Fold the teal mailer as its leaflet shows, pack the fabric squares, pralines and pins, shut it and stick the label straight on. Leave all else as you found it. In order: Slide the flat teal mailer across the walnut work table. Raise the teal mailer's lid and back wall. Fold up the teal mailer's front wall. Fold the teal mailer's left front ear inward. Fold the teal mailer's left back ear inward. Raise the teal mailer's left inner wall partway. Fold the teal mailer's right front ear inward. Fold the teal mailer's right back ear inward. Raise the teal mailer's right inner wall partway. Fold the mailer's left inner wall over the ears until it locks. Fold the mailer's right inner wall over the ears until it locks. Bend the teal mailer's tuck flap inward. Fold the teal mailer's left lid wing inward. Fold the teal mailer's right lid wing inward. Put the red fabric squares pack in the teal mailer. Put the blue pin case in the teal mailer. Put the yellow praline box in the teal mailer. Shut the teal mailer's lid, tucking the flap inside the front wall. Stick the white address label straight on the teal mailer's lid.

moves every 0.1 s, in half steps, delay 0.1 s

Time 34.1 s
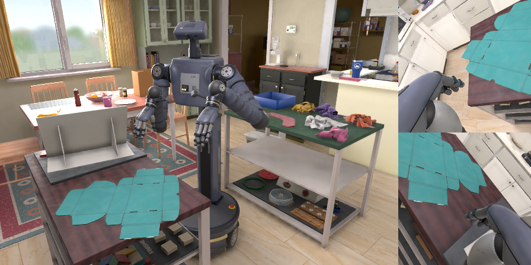C520 R430628602500600500453500412096t515488623i521606624m504606625r487607622l472604602e435642673 L501610531500600500547500588096t515512623i521394624m504394625r487393622l472396602e571608584

hold
R500496500 L500496500
R500482500e500484500 L500482500e500484500
R500466500e501466502 L500466500e500466500
R500454500e499456498 L499454503e500456500
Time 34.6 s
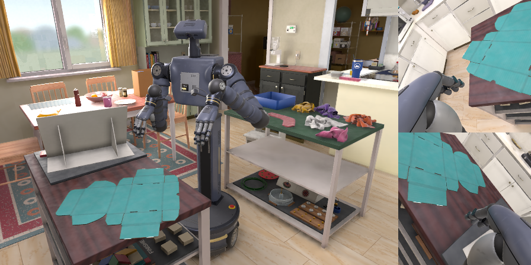C520 R430625602500600500453500412096t515488623i521606624m504606625r487607622l472604602e435640672 L501607531500600500547500588096t515512623i521394624m504394625r487393622l472396602e571607584

R501448502e499454491 L499448503e498454497
R500452500e499456496 L500452500e499456498
R500456500e501458497 L499456498e499456498
R500462500e501460502 L500460500e500460500
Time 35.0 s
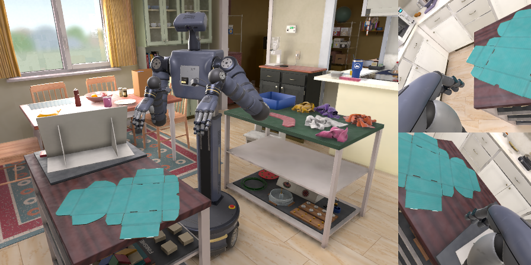C520 R430614602500600500453500412096t515488623i521606624m504606625r487607622l472604602e435630671 L501597532500600500547500588096t515512623i521394624m504394625r487393622l472396602e570597583

R500460500e501460502 L501460502e501460502
R499460503e498460501 L501460502e501460502
R499464503e499462506 L500464500e501462502
R500478500e502468513 L500478500e503470505
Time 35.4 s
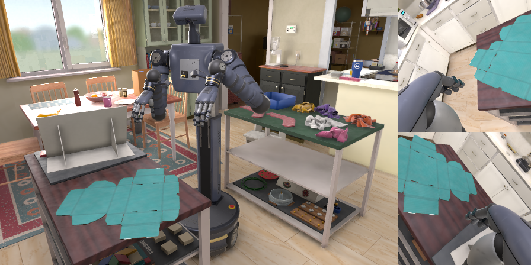C520 R430605602500600500453500412096t515488623i521606624m504606625r487607622l472604602e435621671 L501588532500600500547500588096t515512623i521394624m504394625r487393622l472396602e571587583

hold
L500500500
hold
hold
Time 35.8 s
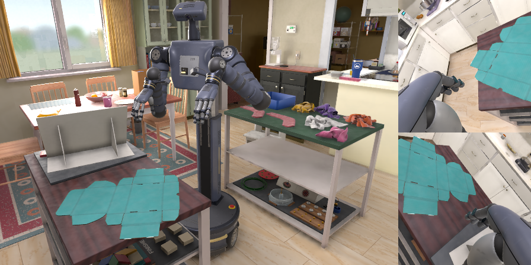C520 R430604602500600500453500412096t515488623i521606624m504606625r487607622l472604602e435617673 L501586532500600500547500588096t515512623i521394624m504394625r487393622l472396602e571584584

hold
R478490503489488491500e465502519 L480516506500502500500
R454480507476476482500e430504542 L462536511500504500500
R442472510469474480500e417502556 L453542512500504500500
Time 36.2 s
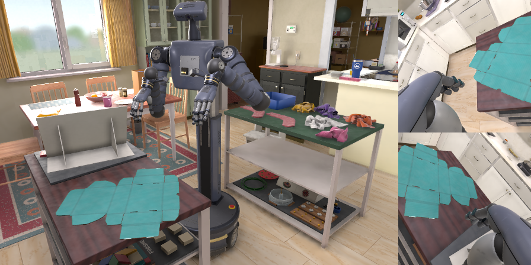C520 R427602602504600494459497409096t515488623i521606624m504606625r487607622l472604602e432618674 L499589532500600500548500588096t515512623i521394624m504394625r487393622l472396602e570584584

R440466514469476480500e416494561 L453542512500506500500
R440454521468476481500e411486569 L457542512500506500500
R438442530469478482500e431486566 L460544512500504500500
R434440545472482487500e455488552 L458542513500504500500
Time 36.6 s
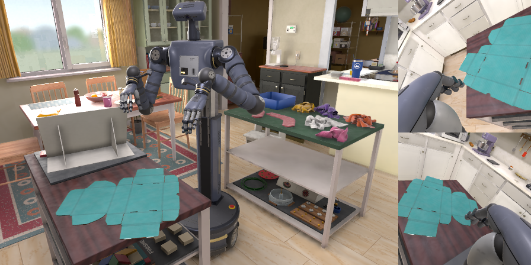C520 R414594605522594474474480405096t515488623i521606624m504606625r487607622l472604602e413616688 L489598535500600500551500586096t515512623i521394624m504394625r487393622l472396602e565589585

R429446555477488491500e468490543 L457542512498504501500
R428456565486494497500e470488542 L456542510498506501500
R428470572496500501500e472486545 L457542512500506500500
R431490577502508503500e481488551 L457542512500504500500
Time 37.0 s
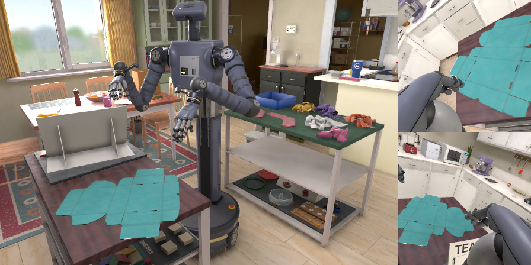C520 R398582617528589463480467408096t515488623i521606624m504606625r487607622l472604602e405614698 L479608537500600500555500584096t515512623i521394624m504394625r487393622l472396602e560594587

R434510578509512506500e495494557 L457542512500504500500
R436526577509514506500e513500559 L457542512500506500500
R437536578506516506500e531506561 L457542512
R440540579501516504500e549512556 L457542512500504500500
